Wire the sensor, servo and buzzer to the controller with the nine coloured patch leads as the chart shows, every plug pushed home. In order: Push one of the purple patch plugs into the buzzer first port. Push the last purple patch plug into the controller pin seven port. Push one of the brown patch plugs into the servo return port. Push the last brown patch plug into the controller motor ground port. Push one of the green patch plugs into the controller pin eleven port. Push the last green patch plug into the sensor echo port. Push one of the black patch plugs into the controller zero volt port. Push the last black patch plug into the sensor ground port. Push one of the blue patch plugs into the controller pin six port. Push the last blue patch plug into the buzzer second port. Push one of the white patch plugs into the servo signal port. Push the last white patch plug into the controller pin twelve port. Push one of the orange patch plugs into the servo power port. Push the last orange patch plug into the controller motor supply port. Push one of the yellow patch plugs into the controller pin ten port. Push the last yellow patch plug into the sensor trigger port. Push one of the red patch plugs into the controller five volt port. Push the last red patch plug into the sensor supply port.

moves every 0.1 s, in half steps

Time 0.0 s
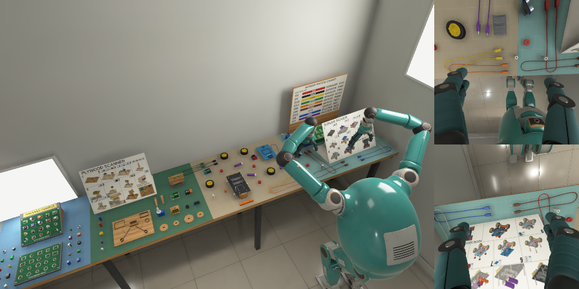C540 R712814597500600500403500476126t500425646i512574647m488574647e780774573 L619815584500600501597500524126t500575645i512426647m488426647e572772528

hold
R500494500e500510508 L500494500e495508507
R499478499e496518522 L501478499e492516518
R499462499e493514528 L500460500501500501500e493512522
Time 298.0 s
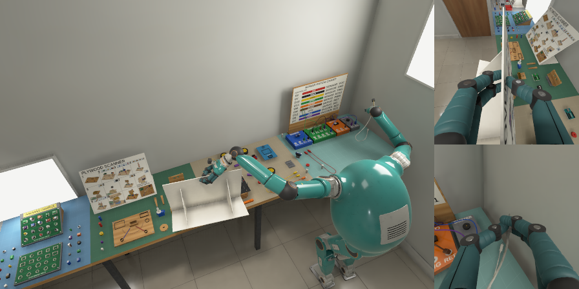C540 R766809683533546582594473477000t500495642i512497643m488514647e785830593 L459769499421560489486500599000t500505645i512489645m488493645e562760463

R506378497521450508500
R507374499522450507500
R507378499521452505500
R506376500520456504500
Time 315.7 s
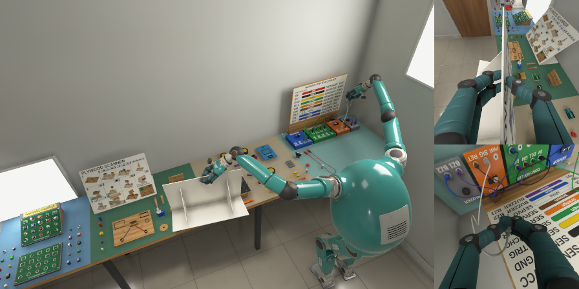C540 R729799703459584536409465479000t500493643i512496641m488512647e755781614 L460769499421560489486500599000t500505645i512489645m488494645e562760463

R462530521539426465500
R456534511537422466500
R449542500537420469500
R435552488532420476500e511542503
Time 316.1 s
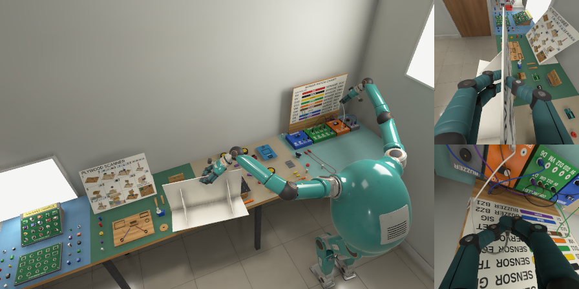C540 R720806705459584536428494431000t500493643i512496641m488512647e750785616 L459769499421560489486500599000t500505645i512489645m488494645e562760463

R423560478526424481500t500523486i500489493m500470483
R415566469515436489500t500518490i500493496m500474486
R413570463506454497500t500517491i500494497m500474487
R415574450500472500500t500512495i500498499m500479490
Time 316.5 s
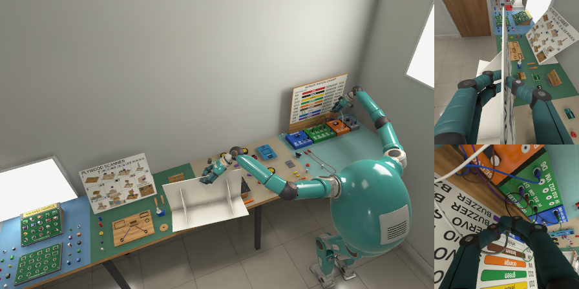C540 R699822698451584524470510405000t500493644i512497642m488512647e750795617 L459769499421561489486500599000t500505645i512489645m488494645e562760463

R424570440t500509496i500499500m500481491
R437566430500506500500t500511495i500498499m500480491
R447566424499520501500t500517492i500494497m500477489
R465562429500530503500t500520489i500491495m500475487e555540477
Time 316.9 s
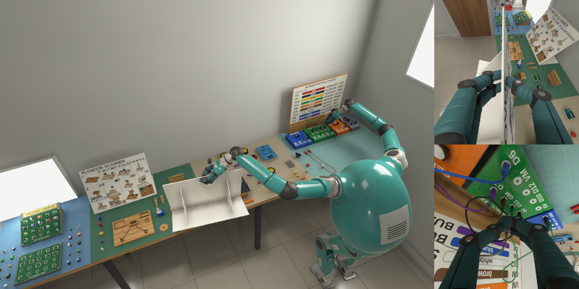C540 R687835685453584526466510407000t500492645i512498642m488512647e759809614 L460769499421560489486500599000t500505645i512489645m488494645e562760463

R481560434500536503500t500521489m500474487
R491554451499534501500t500517491i500494497m500477488
R498544474499528501500i500495497
R500526492499518501500
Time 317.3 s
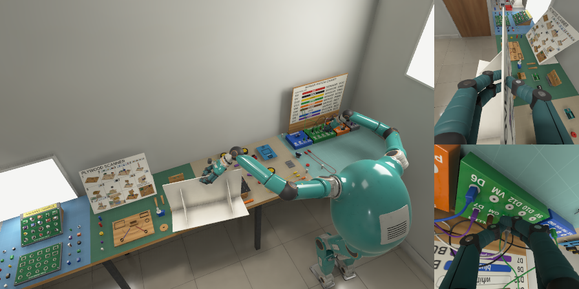C540 R684846675460584538444510418000t500492645i512497642m488512647e767814610 L460769499421560489486500599000t500505645i512489645m488493645e562760463

Rt500511495i500499499m500481491
Rt500510496m500482492
Ri500499499
R500500500t500511495
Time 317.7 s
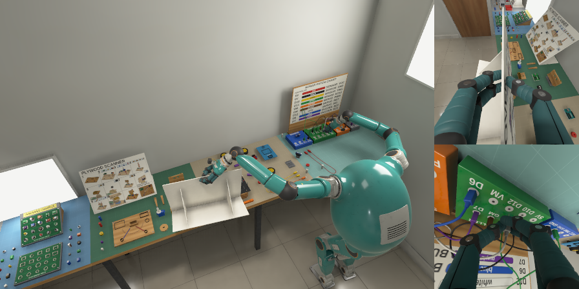C540 R685848675461584538441510419000t500491645i512498642m488512647e767815610 L460769499421560489486500599000t500505645i512489645m488494645e562760463

R500506500500500497500
R500512497503500494500
R500514497503500494500
R499514499502500496500
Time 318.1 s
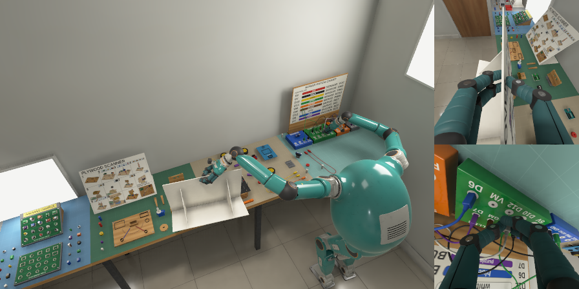C540 R685849674463584540442512420000t500491645i512498642m488512647e766815610 L459769499421560489486500599000t500505645i512489645m488494645e562760463

R499512499
R500512500
R501510499
R500508500t500512494i500498499m500481491
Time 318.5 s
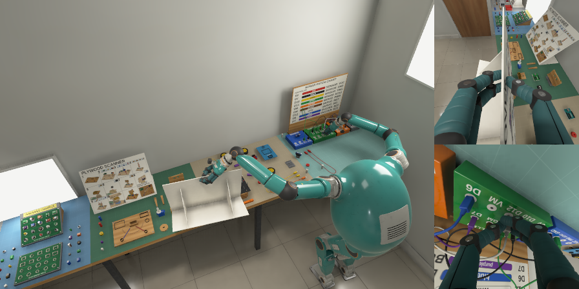C540 R685852674464584540442513420000t500491645i512498642m488512647e766816610 L460769499421560489486500599000t500505645i512489645m488494645e562760463

Rt500516492i500495498m500478490
R500506500t500519490i500493496m500476488
R500506500t500522488i500490495m500473486
Rt500525485i500489493m500471484
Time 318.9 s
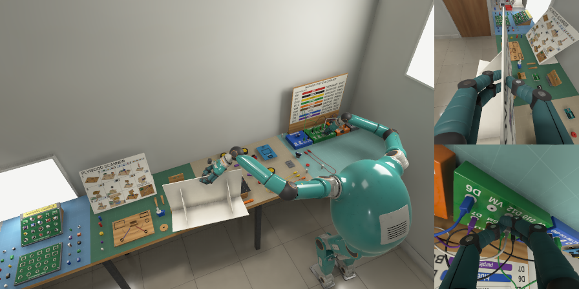C540 R685852674464584540442513420000t500492645i512496642m488512647e766816610 L460769499421560489486500599000t500505645i512489645m488494645e562760463

Rt500527483i500487492m500469482
R500512500
R500518500t500527483m500468482
R500526500i500488492
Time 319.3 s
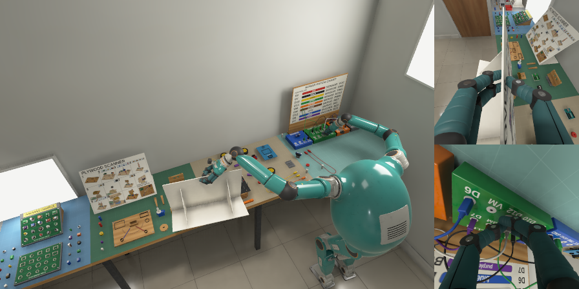C540 R685853674464584540442513420000t500493644i512495641m488512647e766817610 L460769499421560489486500599000t500505645i512489645m488494645e562760463

R501528501
R501532501
R501538501
R501532501
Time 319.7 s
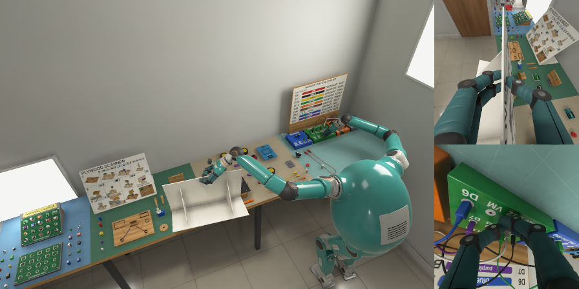C540 R684855674463583541442514420000t500493644i512495641m488512647e767818609 L460769498421560489486500599000t500505645i512489645m488494645e562760463

Rt500529481m500471486
hold
hold
hold
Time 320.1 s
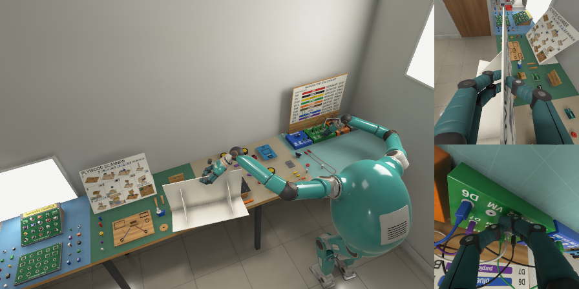C540 R684855675463583541442514420000t500494643i512495641m488513647e767818609 L460769498421560489486500599000t500505645i512489645m488494645e562760463

hold
R501522499
R501516499
R501514499
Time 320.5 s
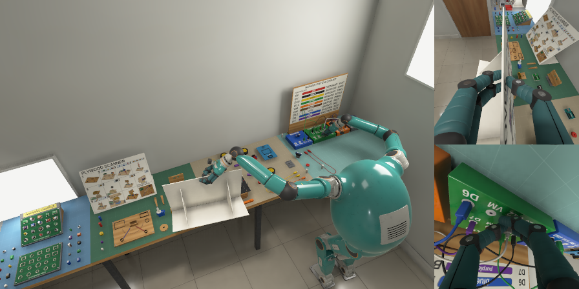C540 R685855675463584541442513420000t500494643i512495641m488513647e767818609 L459769499421560489486500599000t500505645i512489645m488494645e562760463

hold
hold
R501508499t500518490i500493496m500481492
R501504499t500503498i500499499m500496499
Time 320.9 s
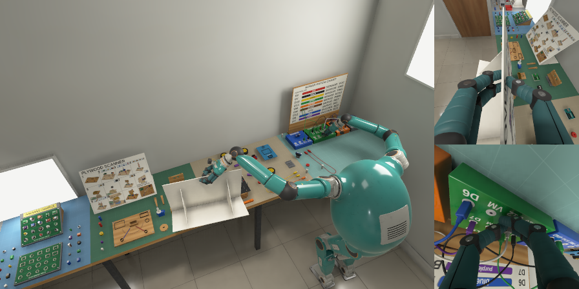C540 R685855674464584540442513420000t500494643i512496641m488513648e766818609 L459769499421560489486500599000t500505645i512489645m488494645e562760463

R501500499t500499500i500501500m500501500
R501498499t500498500i500502500m500502500
R500498500t500497499i500503500m500503499
R500494500t500494500i500510502m500505499
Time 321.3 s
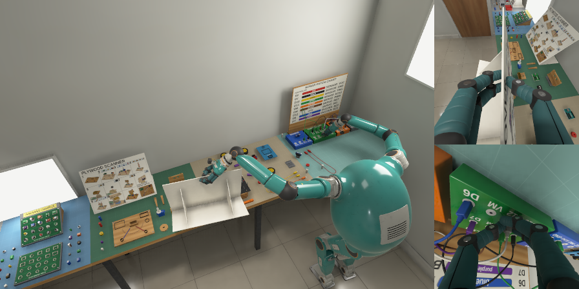C540 R685854674464585540442513420000t500490643i512497641m488516648e766818610 L460769499421560489486500599000t500505645i512489645m488494645e562760463

R504476496t500493501i500515504
R512454489499502501500t500494502i500516505m500502500
R521430478488518505500t500496502i500512504m500499500
R531422469477538507500t500497501
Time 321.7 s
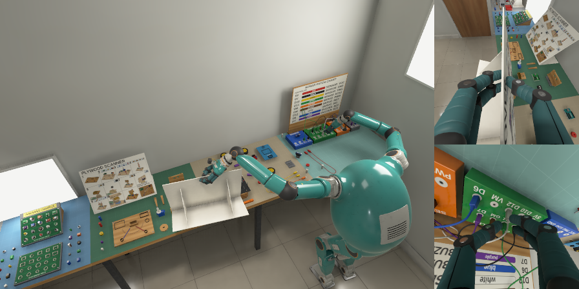C540 R688843671466586538434507425015t500484645i512513646m488519647e768813609 L460769499421560489486500599000t500505645i512489645m488494645e562760463

R549436459465558512500i500504501
R565462449458574514500
R578484443455582513500i500502500e546474477
R585496439457584512500e555474469
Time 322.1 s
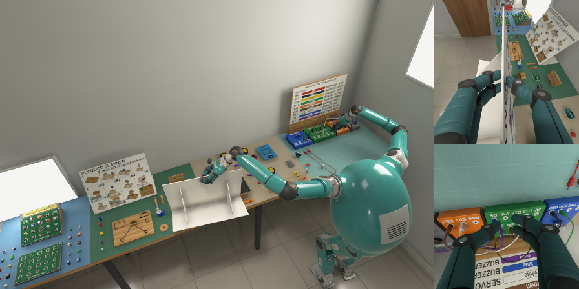C540 R700835661474592530408485464018t500482645i512516646m488518647e775807607 L459769499421560489486500599000t500505645i512489645m488494645e562760463

R591502437461586508500e560474462
R595504433462588505500e562470455
R597502431464588502500
R598502430469588501500
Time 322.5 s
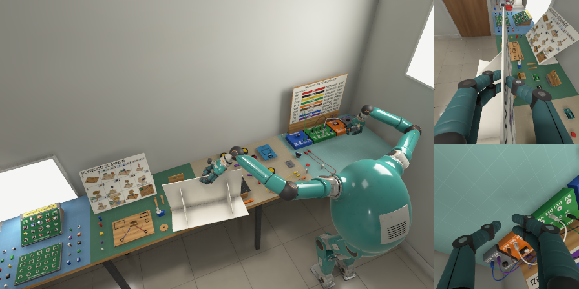C540 R723835644486598517411480540018t500482645i512517646m488518647e789800597 L459769499421560489486500599000t500505645i512489645m488494645e562759463

R601502427470590497500
R600500428473586494500
R591500437478580493500
R575502448482568492500
